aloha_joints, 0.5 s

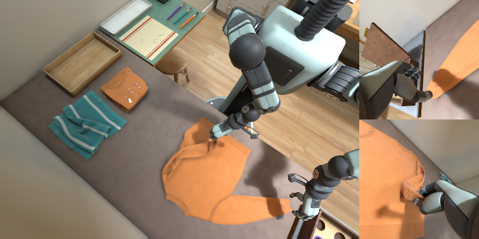R joints 121 -17 56 114 74 4 65, 407 -15 864, 0 -1 -100, 86 -51 1, 0, tips 15 41 100, 19 51 105, 5 49 105, -11 43 102. L joints 143 32 2 124 36 23 14, 450 378 882, 0 0 -100, -78 -63 0, 44, tips 12 -11 104, 18 -67 105, 3 -67 105, -10 -68 102. Torso joints 700. Base. Camera 711 -55 1616, -33 -18 -93, -61 79 7
[2.493, 0.562, 0.039, 2.166, 0.626, 0.398, 0.241, 0.55, 0.012, -0.011, 0.104, 0.018, -0.067, 0.105, 0.003, -0.067, 0.105, -0.010, -0.068, 0.102, 2.114, -0.299, 0.975, 1.986, 1.291, 0.061, 1.130, 0.00, 0.015, 0.041, 0.100, 0.019, 0.051, 0.105, 0.005, 0.049, 0.105, -0.011, 0.043, 0.102, 0.700, 0.000, 0.000, 0.000]

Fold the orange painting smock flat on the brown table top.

[2.495, 0.562, 0.039, 2.166, 0.626, 0.396, 0.241, 0.55, 0.012, -0.011, 0.104, 0.018, -0.068, 0.105, 0.003, -0.067, 0.105, -0.010, -0.068, 0.102, 2.330, -0.088, 0.964, 2.140, 1.209, 0.002, 0.991, 0.00, 0.019, 0.068, 0.080, 0.016, 0.023, 0.091, 0.004, 0.038, 0.099, -0.011, 0.044, 0.102, 0.699, 0.000, 0.000, 0.000]
